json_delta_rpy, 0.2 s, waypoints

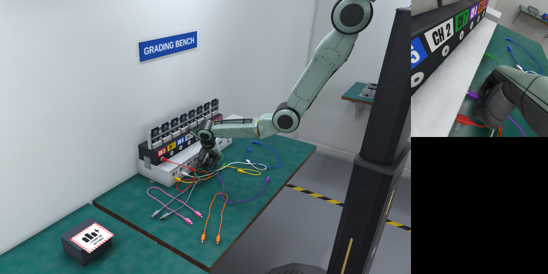R 594 114 18, 21 27 -94, 3 -96 -27, 0, tips 22 43 129, 25 67 131, 8 52 84, -13 49 75. Base. Camera -300 1133 860, 58 -68 -45, -75 -66 2

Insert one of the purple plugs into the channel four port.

{"arm": {"position": {"x": 10.2, "y": 2.1, "z": 1.2}, "rotation": {"roll": 0.1, "pitch": -0.3, "yaw": 0.1}, "thumb": {"thumb_x": 2.9, "thumb_y": 17.5, "thumb_z": -10.0}, "index": {"index_x": 3.9, "index_y": -17.5, "index_z": -11.5}, "middle": {"middle_x": 0.0, "middle_y": 0.0, "middle_z": -4.0}, "ring": {"ring_x": 0.0, "ring_y": 0.5, "ring_z": -3.0}}, "base": {"forward": -0.1, "left": 0.0, "turn_left": 0.0}}
